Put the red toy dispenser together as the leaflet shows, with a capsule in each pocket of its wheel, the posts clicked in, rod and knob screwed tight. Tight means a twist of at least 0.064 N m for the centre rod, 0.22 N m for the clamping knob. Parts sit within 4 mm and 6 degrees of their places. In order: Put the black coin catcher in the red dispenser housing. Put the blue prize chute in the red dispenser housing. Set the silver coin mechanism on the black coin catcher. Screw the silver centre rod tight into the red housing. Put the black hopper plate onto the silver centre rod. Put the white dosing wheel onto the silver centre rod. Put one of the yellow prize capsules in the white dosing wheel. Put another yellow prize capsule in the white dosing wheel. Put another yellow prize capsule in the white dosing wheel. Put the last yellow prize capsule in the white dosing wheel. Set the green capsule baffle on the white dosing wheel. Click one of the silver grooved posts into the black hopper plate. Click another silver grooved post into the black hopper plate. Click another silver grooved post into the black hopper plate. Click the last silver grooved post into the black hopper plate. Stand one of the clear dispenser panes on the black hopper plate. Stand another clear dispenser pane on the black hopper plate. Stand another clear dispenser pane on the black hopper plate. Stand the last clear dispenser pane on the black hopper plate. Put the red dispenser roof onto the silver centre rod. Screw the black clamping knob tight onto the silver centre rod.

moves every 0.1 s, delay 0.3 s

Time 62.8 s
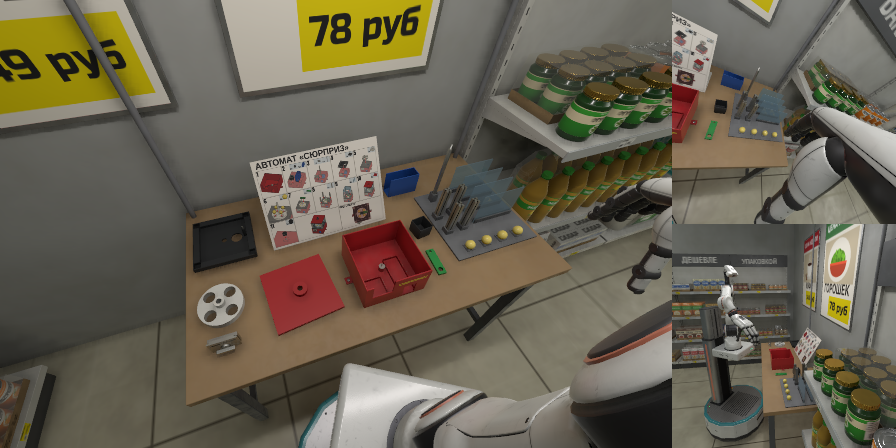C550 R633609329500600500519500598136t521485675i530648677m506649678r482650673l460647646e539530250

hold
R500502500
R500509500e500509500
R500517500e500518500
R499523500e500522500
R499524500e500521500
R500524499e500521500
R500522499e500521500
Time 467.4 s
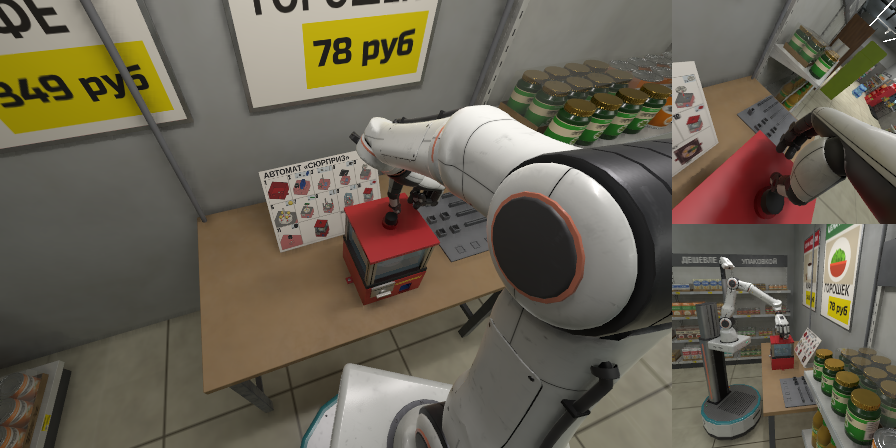C550 R549644387500600500584500554038t519540675i534599678m508599678r486557594l470555585e540533274

R489500486500495500500t501491501
R485500491499495500500t503491501
R482500496500495500500t505491501
R482500503500495500500t507493502
R483500509500495501500t510496501
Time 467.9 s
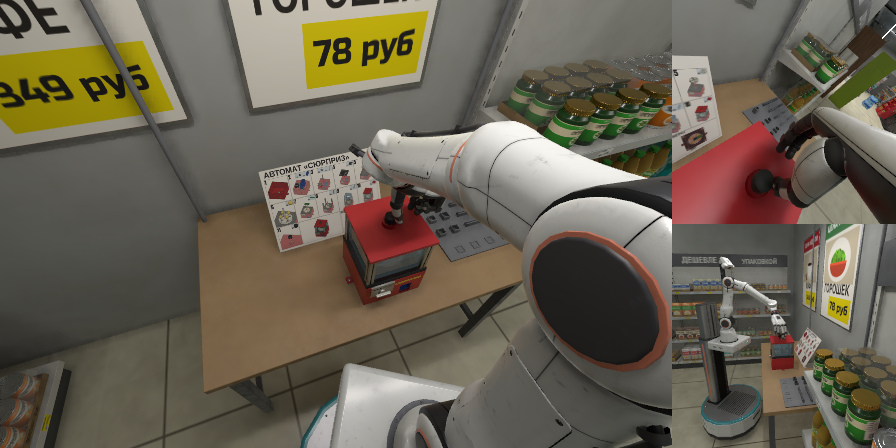C550 R546644381500600501578499563043t514534676i534599678m508599678r486557594l470555585e541531266

R489500513500495501500t510501501
R495499516500495501500t508505500
R502499516500494500500t504507500
R508499514501495500500t502508499
R513499510501497501500t499509499
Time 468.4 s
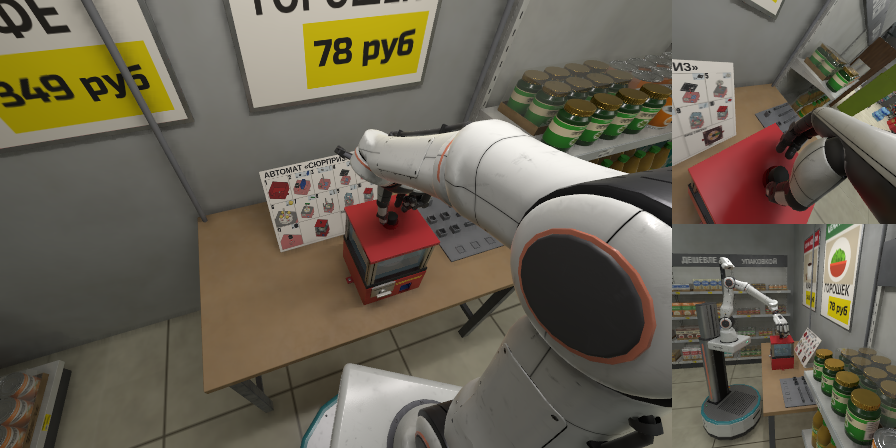C550 R539644386500600500571500570053t524524678i534599678m508599678r486557594l470555585e540532270

R516499505t496510499
R518499498t494510499
R516500491t491507499
R514500486t488506499
R510500482t485503499
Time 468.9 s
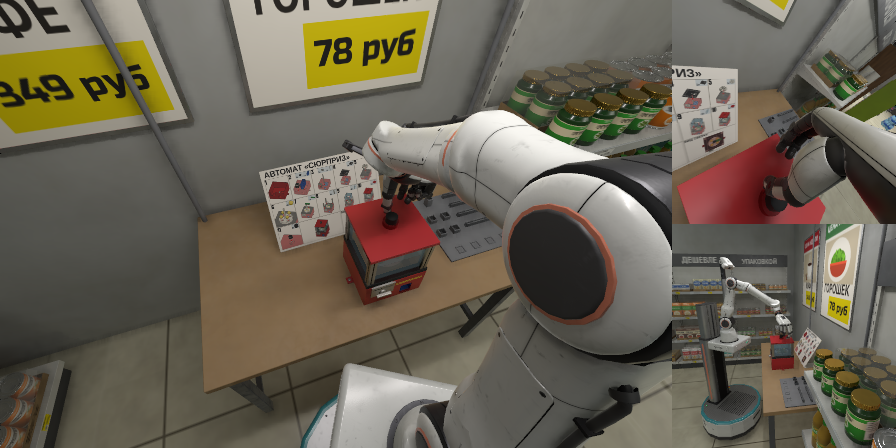C550 R545644391499600501568500574044t533533677i534599678m508599678r486557594l470555585e542532271

R502501480t488495500
R495501482t493493500
R489500486t497490501
R485500491t501491501
R484500497t504491502
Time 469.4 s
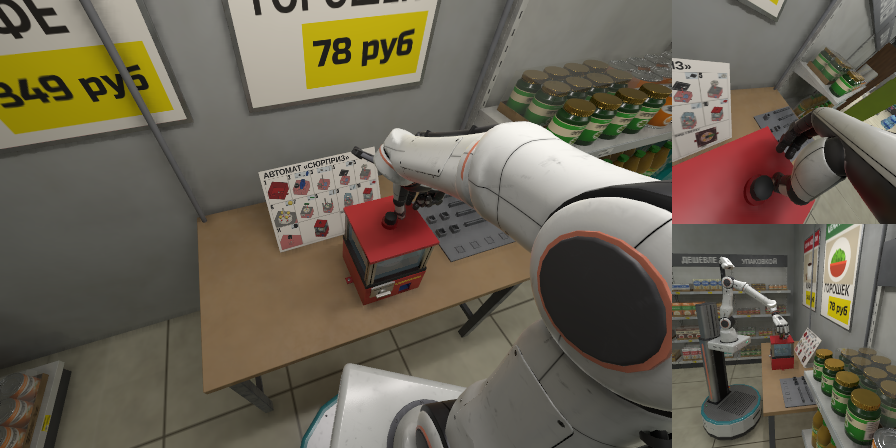C550 R547644384500600501568500574038t515540675i534599678m508599678r486557594l470555585e542531265

R484500501t508498502i500497500m501498500
R487500501t510504501i500495500m501495500
R492500499t510503501i500495500m500495500
R495500498i500495500m500495500
R497500497t506503500i500495500m500495500
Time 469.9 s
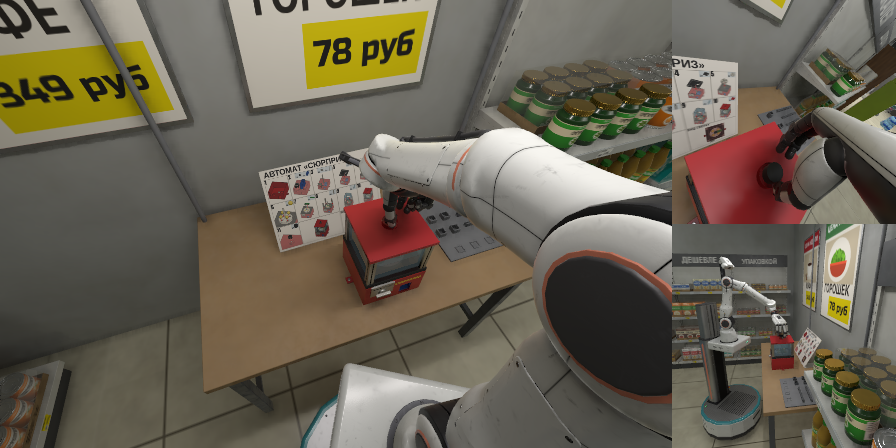C550 R540644382500600501567499574045t513530677i534596678m509597678r486557594l470555585e542531265

R498500496i500495500m500495500
R498500495i500494500m500495500
R497501495i500494500m500495500
R497501495i500494500m500495500
Rt500503499i500498499m500499499
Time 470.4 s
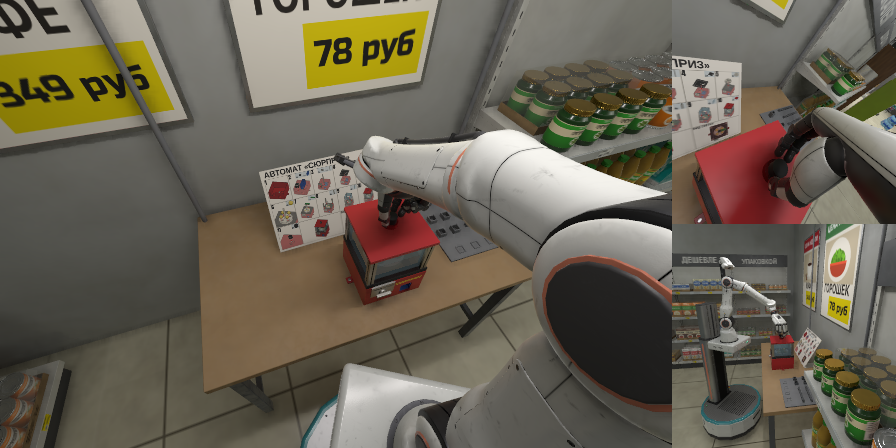C550 R538644381500600501567500574034t521533677i534588678m509588678r486557594l470555585e542531264

Rt501507499i499496498m500497498r500500498l500500499
Rt501511498i498494497m499495497r500500496l500500496
Rt501512498i498492498m499493498r500500496l501501496
R499499498500502500500t501511497i499491497m500492497r500500496l501501496
R499499498500514500500t501518495i498487496m500489496r500500496l501501496
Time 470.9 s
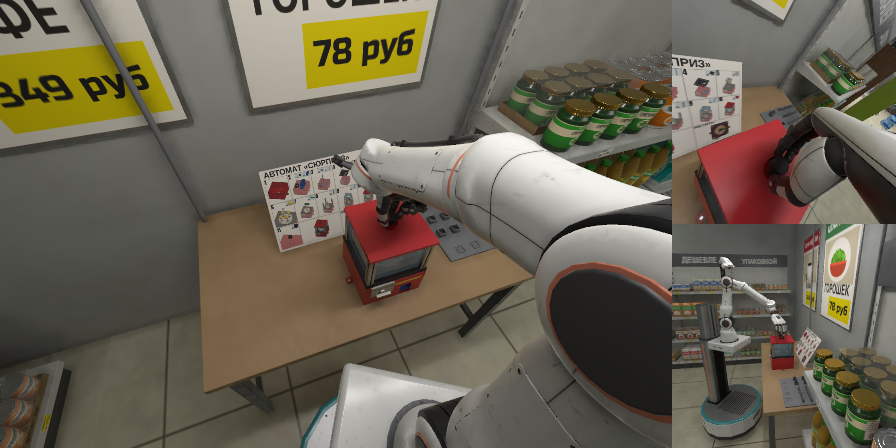C550 R537645380500600501567499574027t522539676i534587678m509587678r486557592l470555583e542531263

R499500498500527500500t502519495i498486496m499488495r500500496
R499499498499534500500m499488495r499501496l500501497
R499499498499536500500i497488496r499501496l500501497
R498500498499537500500t506519495r500501496l500501497
R498500498499536500500t507519495r500501497l500501497
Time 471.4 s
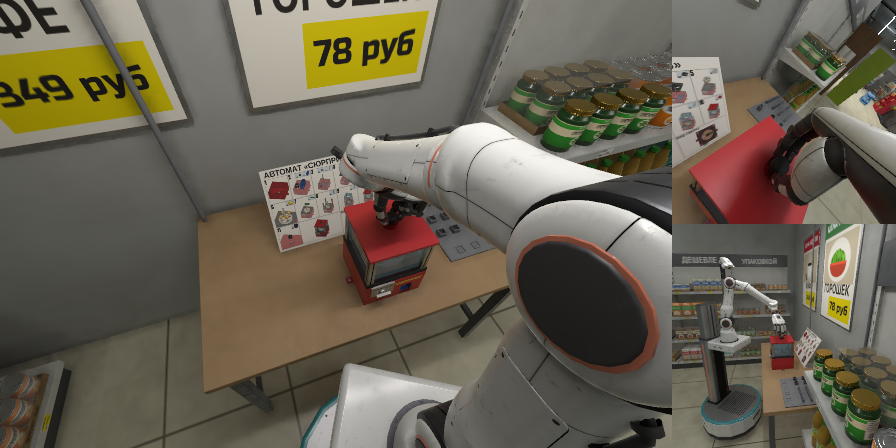C550 R537645380500600501588499547024t518541675i535585678m509587678r486557585l470557577e538532271

R499500498499537501500
R498500498499537501500t509518495m499486494r499502498l500501498
R498500498499536501500
R498500498499536501500
R500499499500497500500t510518495r500502499
